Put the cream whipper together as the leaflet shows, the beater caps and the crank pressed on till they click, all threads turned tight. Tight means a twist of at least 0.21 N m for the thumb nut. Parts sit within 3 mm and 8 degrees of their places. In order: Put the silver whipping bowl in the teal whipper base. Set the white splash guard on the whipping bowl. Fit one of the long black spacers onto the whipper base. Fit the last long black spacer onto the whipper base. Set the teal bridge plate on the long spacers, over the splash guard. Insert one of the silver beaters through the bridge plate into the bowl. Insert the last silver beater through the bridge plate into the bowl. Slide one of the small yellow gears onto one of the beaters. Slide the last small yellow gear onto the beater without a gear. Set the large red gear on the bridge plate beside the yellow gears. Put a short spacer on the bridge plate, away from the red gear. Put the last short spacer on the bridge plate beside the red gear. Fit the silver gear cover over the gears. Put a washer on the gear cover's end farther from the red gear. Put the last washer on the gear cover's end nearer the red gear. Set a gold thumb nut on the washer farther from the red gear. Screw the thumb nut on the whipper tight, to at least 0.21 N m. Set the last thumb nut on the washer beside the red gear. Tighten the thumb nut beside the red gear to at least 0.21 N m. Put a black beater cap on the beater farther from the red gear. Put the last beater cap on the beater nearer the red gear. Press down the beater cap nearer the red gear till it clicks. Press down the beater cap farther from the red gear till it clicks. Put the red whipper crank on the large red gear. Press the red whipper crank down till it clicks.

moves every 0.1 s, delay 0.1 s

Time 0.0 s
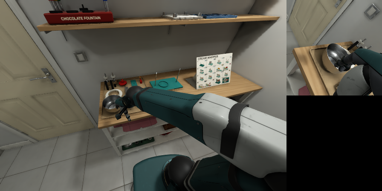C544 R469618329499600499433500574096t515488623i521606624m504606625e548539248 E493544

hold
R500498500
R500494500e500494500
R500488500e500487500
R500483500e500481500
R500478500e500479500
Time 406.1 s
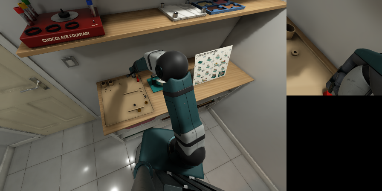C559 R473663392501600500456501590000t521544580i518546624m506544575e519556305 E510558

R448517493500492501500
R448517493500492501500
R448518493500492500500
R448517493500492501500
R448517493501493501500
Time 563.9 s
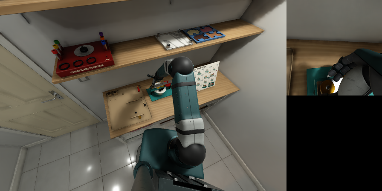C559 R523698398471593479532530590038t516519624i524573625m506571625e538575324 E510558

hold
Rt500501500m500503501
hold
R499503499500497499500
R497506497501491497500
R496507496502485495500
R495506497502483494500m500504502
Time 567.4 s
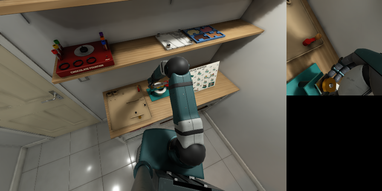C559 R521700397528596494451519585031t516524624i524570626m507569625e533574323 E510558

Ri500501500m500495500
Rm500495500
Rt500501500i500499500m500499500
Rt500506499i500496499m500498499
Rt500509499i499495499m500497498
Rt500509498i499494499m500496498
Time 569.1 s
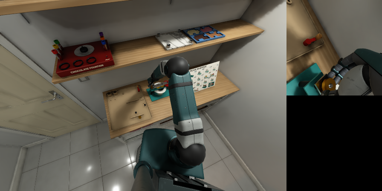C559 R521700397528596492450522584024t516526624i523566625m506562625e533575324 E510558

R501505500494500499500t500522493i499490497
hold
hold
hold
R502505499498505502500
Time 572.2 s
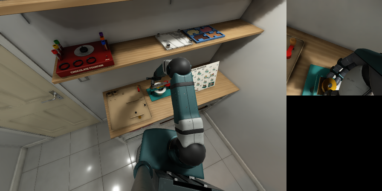C559 R522700398488596474508527596019t511528623i524563625m505561624e536576325 E510558

R501505500500512505500t514538482
R501505500499512505500
R501506499499512505500t508534485i497485494m500483492
R500507499499512505500t506532485i497482493m500480491
R500507499499511504500
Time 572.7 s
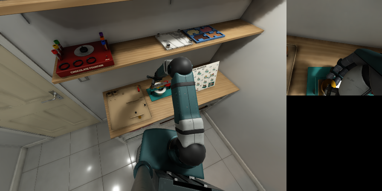C559 R522699398475594477526529592011t513535622i524561624m506561624e537575325 E510558

R500507498500507503500
Rt507534483i496485494
hold
hold
R500500501500500500500
Rt508535483m495480490
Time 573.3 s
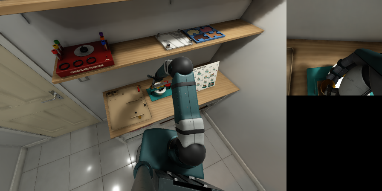C559 R522699398470593479533530590012t513533622i523560624m510560625e538575325 E510558

R499501500
hold
R500500500500500500500
Rt509536483m495480490
hold
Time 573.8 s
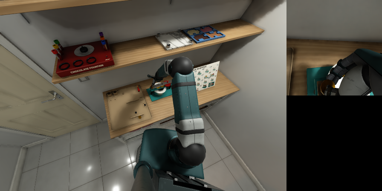C559 R523699398471593479532530590011t513533623i523559624m510559625e538575324 E510558

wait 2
Rt505519493i499493497m497490495
Rt500500499i501500500m500499500
Rt500498500i500502500m501502500
Rt500496500i499504500m501504500
Rt501490500i500511500m500511499
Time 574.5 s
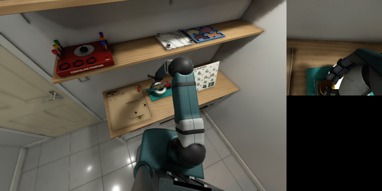C559 R523699398471593479532530590015t513531623i524561625m510561625e538575324 E510558

Rt502488501i500513500m500513499
Rt503487502i500508501m499509500
Rm498504501
Rt501500501m497503502
Rt500503500
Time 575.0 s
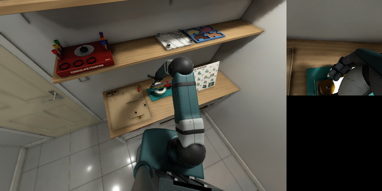C559 R523699398471593479532530590039t515518624i523573625m508571624e538575324 E510558

Rm498504502
Rm498504502
hold
R499503499500497499500i501500500m499504502
R497506498501491497500m500505502
R496507497502486495500
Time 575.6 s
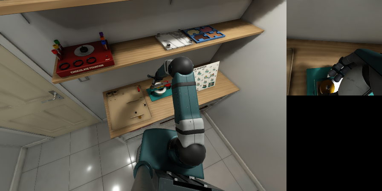C559 R523699398473594479530529591036t515521624i524572626m505571624e538575324 E510558

R495506497502484494500
R494505498501483493500m501507503
R494504499501483493500m501508504
R494503499502483493500
R494502499502483493500m501510504
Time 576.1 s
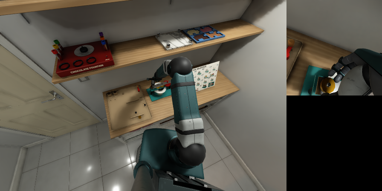C559 R522700398491597478504523597035t515521624i524572626m505569624e537575325 E510558

R494502499502484493500m502510503
R495502499502484493500m502510503
R496502499502484493500
R497500499503483493500m500498499
R497498499503483493500m499494498
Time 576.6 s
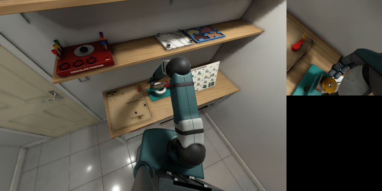C559 R522700397509598482477520595040t515521624i524572626m507579628e535575324 E510558

R497498499503484493500m499494498
R498499499503484493500
R498500499503484493500m500498499
R499499499502488494500
hold
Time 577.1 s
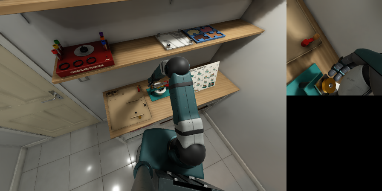C559 R521699397526596493452519586037t515521624i524572626m506573625e534574323 E510558

hold
R500500500500500500500
hold
R500501500
R500502500
R500502500
hold
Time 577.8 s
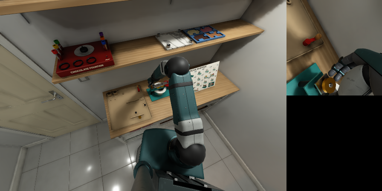C559 R521700397528596494450520585036t515521624i524572626m506572625e533574323 E510558

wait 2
Rt500504500i500494500m500495500
hold
Rt500504500i500494500m500495500
Rt500504500i499500500m500495500
Rt500499500m500495500
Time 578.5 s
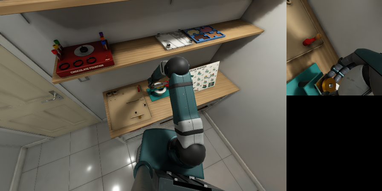C559 R521700397528596494451520585029t515524624i524569626m506568625e533574323 E510558

Rm500495500
Rt500501500i500498500m500499500
Rt501509499i500494499m500497499
Rt501516496i499491498m500494497
Rt502520495i499490497m499492496
Rt502518495m499492496
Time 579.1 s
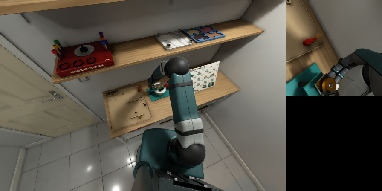C559 R521700397528596494451520585025t515526624i524567626m507564625e533574323 E510558

Rt502518495i499490497m499491496
hold
Rm500492497
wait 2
R500502500497500499500t504529490i498485496m500487495
R500503501494500499500t505539483i498480493m499482492
R500504501493500499500t506540482i498479493
R500504500493499498500t506541481i498479492m499483491
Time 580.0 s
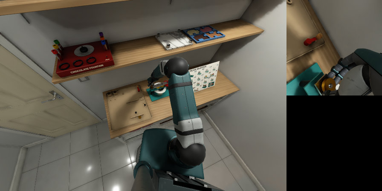C559 R521700397528595490451524584022t514526624i524566625m506561624e533575324 E510558

R500505499495499499500m499484492
Rt507534484i497480493
hold
hold
hold
R501506498498505502500t508531485i497480493m501485492
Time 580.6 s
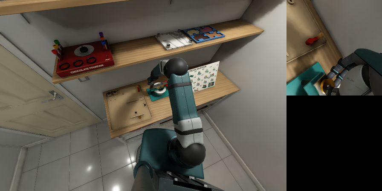C559 R521699398529595486451527583011t512535622i523565625m504558624e533576325 E510558

R502506498498512504500
R502506498498514505500
R503506499498514505500
R503506499498515505500t510533484i498481493m501482491
R502506498498515505500
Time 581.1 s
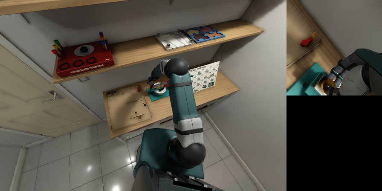C559 R521699398519596480465526590009t509536622i522561624m504559624e534576325 E510558

R502506497499510504500
Rt513534483i499483493
hold
hold
R501507496499507502500
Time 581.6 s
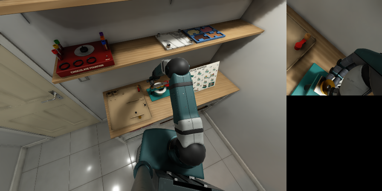C559 R521699398511597477476525594008t508536622i525559625m507559624e535576325 E510558

R501507496498513505500
R501507496498515506500t514534483i495484493
R501507497499515506500
R500507497499515506500
R500507497499515506500
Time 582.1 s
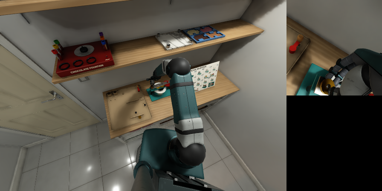C559 R522699398499597474493526596007t506537621i526560625m506558624e536576325 E510558

R500507497499510504500t518532484i495482492m498482491
hold
Rt519532483m497481490
R495507496t512531485m495483491
R495507496500501501500
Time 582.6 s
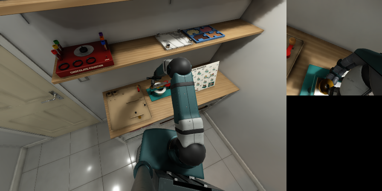C559 R522699398491596474504527596006t507538621i524560625m509558625e536576325 E510558

R496507496500505502500
R495507496500509504500
R495507496500511504500
R495508496500511505500
R495508496500512505500
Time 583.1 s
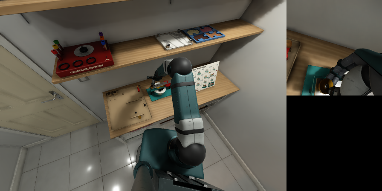C559 R523699398484595475514528595005t506539621i524560625m510558625e537576325 E510558

R495508496500512505500
R496508496500512505500
R496508496500511504500
R496508497500507503500
hold
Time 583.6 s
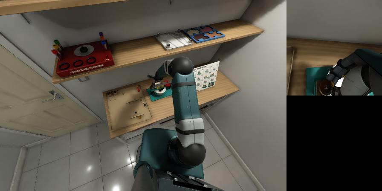C559 R523699398472594479531530590003t503541620i524559625m510559625e538575325 E510558

hold
R499501501500500500500
hold
hold
hold
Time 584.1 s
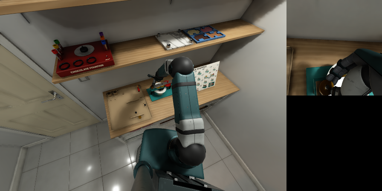C559 R524699398471593478532531589003t503541620i524558624m510558625e538575324 E510558

R500500500500500500500
hold
hold
Rt516531485i496480492m495479489
Rt515530486
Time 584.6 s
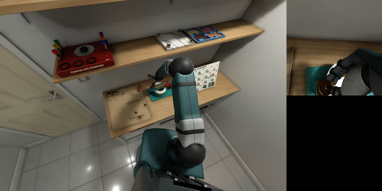C559 R524699398472593477532532589002t503541620i524558624m510558625e538575324 E510558

Rt515526489i498484494m496483491
Rt513508498i503495498m500499497
Rt512487504i503509500m501512500
Rt510480504i502514500m502517501
Rt509477503i501514500m502516502
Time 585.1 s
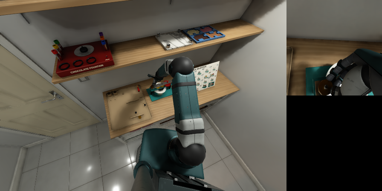C559 R524699398471593478532531589003t505541621i523561625m504556623e538575325 E510558

R497501500t511481502i501508501
Rt506491500i500502500
Rt502500500i500499500m501503501
Rt498504500
Rm501503501
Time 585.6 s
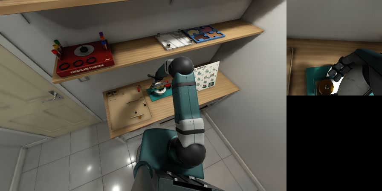C559 R523699398471593478532531589040t517517624i524573625m506571625e538575324 E510558

R500501500
hold
Rt500501500m500503501
R498503499501496499500m500504501
R494506498503490497500
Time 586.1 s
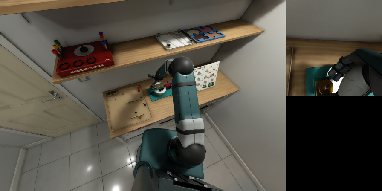C559 R523699398472593478532531590036t515521624i524572625m507571625e538575324 E510558

R493507497503486495500m500505502
R494505497502484494500
R494504498502483493500
R493503499502483493500m500507503
R494502499502483493500m500508504
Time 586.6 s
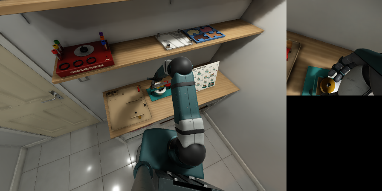C559 R522700397487597478509523597035t515521624i524572625m506569624e537575324 E510558

R494502499502483493500m501509504
R495502499502484493500
R496502499502484493500
R496502500502484493500m501508502
R497499500502484493500m500497499
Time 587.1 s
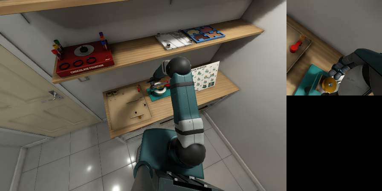C559 R522700397506598481482520596039t515521624i524572625m507578628e535575324 E510558

R497498498503484493500m499495498
R497499498503484493500m499495498
R498499499503484493500
R498499499503484493500
R499499499502488494500
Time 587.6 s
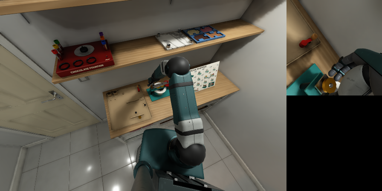C559 R521699397523597491457519588036t515521624i524572625m506573625e534574323 E510558

hold
hold
R500500500500500500500
R500501500
R500502500
R500502500
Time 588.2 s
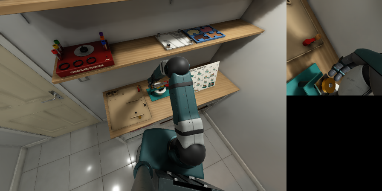C559 R521699397528596494450520585036t515521624i524572625m506573625e533574323 E510558

hold
hold
Rt500504500i500496500m500495500
hold
Rt500504500i500496500m500495500
Rt500504500i500501500m500495500
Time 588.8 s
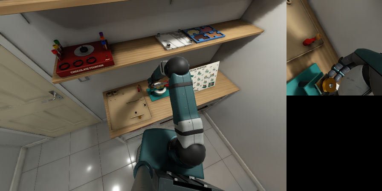C559 R521700397528596494450519585031t515524624i524570625m506569625e533574323 E510558

Rt500499500i500501500m500495500
Rm500495500
Rm500495500
Rt500505499i500498500m500498499
Rt500510498i499496499m500497498
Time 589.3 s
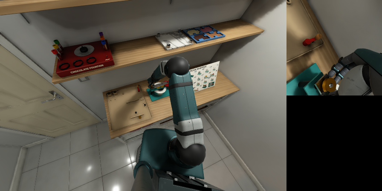C559 R521700397528596494450519585029t515523624i524570625m506563626e533574323 E510558

hold
Rt501509498m500496498
Rt501510498i500497500m500495498
Rt501512497i500496499m500494497
Rt501513497m500493497
Rt502515496i500496499
Rt502516496i500495499m500492497
Rt502517496
Rt502521494i499492498m499490496
R499501500497500499500t504533487i498486496m499484493
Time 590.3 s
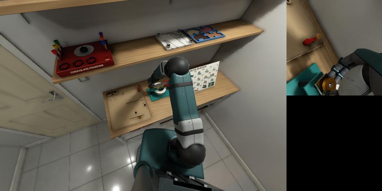C559 R521700397528596494450519585024t515527624i524567625m507563625e533574323 E510558

R499502501494500499500t505537484i498483495m499482491
R499503501493500499500t506539483i498482494m499481491
R499504501493499499500t506539482i498482494
R500504500495499499500
R500504499m499484492
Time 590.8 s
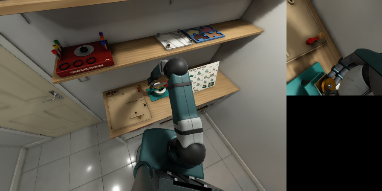C559 R521700398529595486451527583022t514527624i523567625m506561624e533576325 E510558

Rt507537483
Rt506531486i499486496m499483492
R500506498499500500500t507532484i498485495m499482491
hold
Rt507533484i498484495m499481491
R500506497499501500500
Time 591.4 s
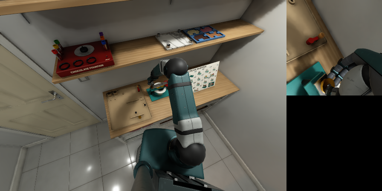C559 R521699398529594485451528582010t513535622i523562624m506559624e533576325 E510558

R501506497499506502500
R501507496499511504500
R501507496499514505500
R501507496498515506500t508535482i497487494
R502507497498515506500
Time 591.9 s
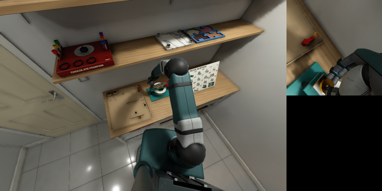C559 R521699398522596481461526588010t511534622i524560624m510559625e534576325 E510558

R502507497498514505500
R501507496499509503500t512535483i497488496m495480490
R500507496499504502500
Rt514535482m496480489
hold
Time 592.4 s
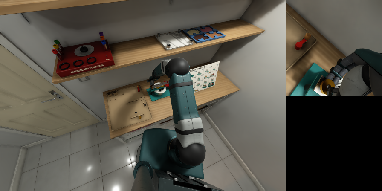C559 R521699398511597476476526594009t508535622i524560624m507559625e535576325 E510558

R501507497500502501500
R501507497499507503500t516535482i498487494m501482491
R501507498499512505500i497485494m502484492
R501507498499515506500
R500507498499516506500
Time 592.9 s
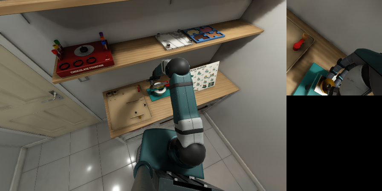C559 R521699398506597475483526595008t508537622i525561624m504557624e535576325 E510558

R499507497499515506500t517534482i496484493m498482490
R498507496499514505500t511533484m497483491
R497507497499509504500
hold
hold
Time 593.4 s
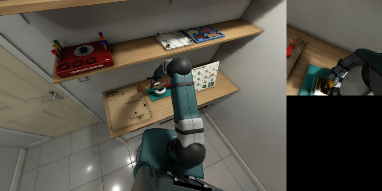C559 R522699398492596474504526596007t507537622i523560624m509558625e536576325 E510558

R496507496500505502500
R496507496500510504500
R496508496500512505500
R497508496499512505500
R497508496499512505500
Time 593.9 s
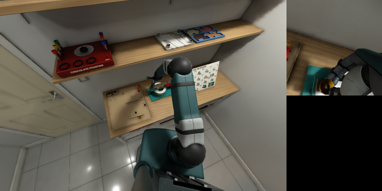C559 R522699398484596475514527595007t506538621i523560624m509558625e537576325 E510558

R497508496500512505500
R497508496500512505500
R497508496499511505500
R497508497499507503500
hold
